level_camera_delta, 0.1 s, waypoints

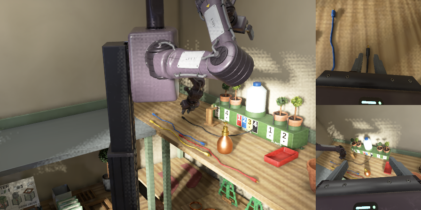R 298 136 1236, 42 50 76, 84 11 -54, 110. L 156 699 1934, -24 77 59, 93 0 37, 28. Base. Camera 758, -1 32 95, 100 4 0

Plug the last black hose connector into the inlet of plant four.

R499500499500500500500 L498510501500498500500 B500500500
